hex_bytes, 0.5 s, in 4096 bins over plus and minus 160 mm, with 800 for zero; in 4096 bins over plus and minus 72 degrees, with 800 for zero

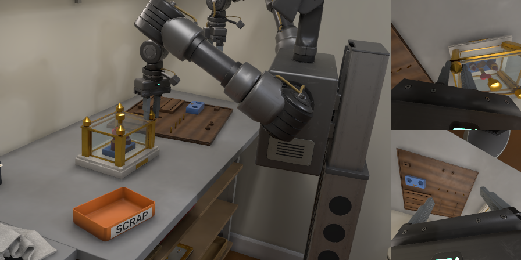R 93 340 1652, 0 100 0, 23 0 -97, 110. L -102 481 1395, 0 100 1, -75 0 -67, 25. Base. Camera 1423, 3 35 94, 100 -8 0

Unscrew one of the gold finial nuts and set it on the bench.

80080080080080080000081680B7F78028019A6A33800800800
